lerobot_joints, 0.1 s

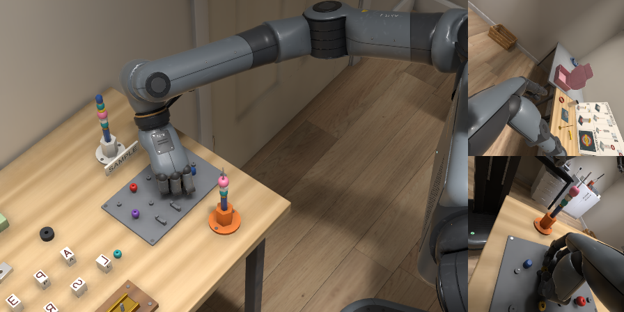R joints 66 29 -57 67 105 -88 -86, 579 -30 6, 2 -2 -100, -65 76 -3, 1, tips 17 33 108, 25 58 109, 6 44 75, -13 40 67. L joints -34 27 98 137 -97 88 -85, 245 505 343, 95 -18 -27, -7 -92 39, 96, tips 17 13 122, 29 -106 123, 6 -107 125, -18 -107 121. Torso joints 531. Base. Camera 227 724 1099, 19 -60 -77, -95 -30 0
{"right_j1.pos": 66.4, "right_j2.pos": 29.3, "right_j3.pos": -57.2, "right_j4.pos": 66.7, "right_j5.pos": 104.7, "right_j6.pos": -88.2, "right_j7.pos": -85.7, "right_grip.pos": 1, "right_thumb_x.pos": 17.1, "right_thumb_y.pos": 33.3, "right_thumb_z.pos": 107.6, "right_index_x.pos": 25.0, "right_index_y.pos": 58.2, "right_index_z.pos": 109.0, "right_middle_x.pos": 5.6, "right_middle_y.pos": 44.0, "right_middle_z.pos": 74.8, "right_ring_x.pos": -13.1, "right_ring_y.pos": 40.0, "right_ring_z.pos": 66.7, "left_j1.pos": -33.5, "left_j2.pos": 27.4, "left_j3.pos": 98.2, "left_j4.pos": 137.2, "left_j5.pos": -97.1, "left_j6.pos": 88.2, "left_j7.pos": -84.9, "left_grip.pos": 100, "left_thumb_x.pos": 16.8, "left_thumb_y.pos": 12.6, "left_thumb_z.pos": 122.0, "left_index_x.pos": 29.1, "left_index_y.pos": -106.0, "left_index_z.pos": 123.5, "left_middle_x.pos": 5.6, "left_middle_y.pos": -106.9, "left_middle_z.pos": 124.6, "left_ring_x.pos": -18.0, "left_ring_y.pos": -107.0, "left_ring_z.pos": 121.0, "t1.pos": 530.8, "forward.pos": 0.0, "left.pos": 0.0, "turn_left.pos": 0.0}

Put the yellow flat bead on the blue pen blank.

{"right_j1.pos": 66.4, "right_j2.pos": 29.3, "right_j3.pos": -57.2, "right_j4.pos": 66.7, "right_j5.pos": 104.7, "right_j6.pos": -88.2, "right_j7.pos": -85.7, "right_grip.pos": 0, "right_thumb_x.pos": 18.1, "right_thumb_y.pos": 34.9, "right_thumb_z.pos": 105.9, "right_index_x.pos": 24.9, "right_index_y.pos": 54.4, "right_index_z.pos": 107.3, "right_middle_x.pos": 5.6, "right_middle_y.pos": 44.0, "right_middle_z.pos": 72.0, "right_ring_x.pos": -13.1, "right_ring_y.pos": 40.0, "right_ring_z.pos": 63.7, "left_j1.pos": -33.5, "left_j2.pos": 27.4, "left_j3.pos": 98.2, "left_j4.pos": 137.2, "left_j5.pos": -97.0, "left_j6.pos": 88.2, "left_j7.pos": -84.9, "left_grip.pos": 100, "left_thumb_x.pos": 16.8, "left_thumb_y.pos": 12.6, "left_thumb_z.pos": 122.0, "left_index_x.pos": 29.1, "left_index_y.pos": -105.9, "left_index_z.pos": 123.5, "left_middle_x.pos": 5.6, "left_middle_y.pos": -106.9, "left_middle_z.pos": 124.6, "left_ring_x.pos": -18.0, "left_ring_y.pos": -107.0, "left_ring_z.pos": 121.0, "t1.pos": 530.8, "forward.pos": 0.0, "left.pos": 0.0, "turn_left.pos": 0.0}
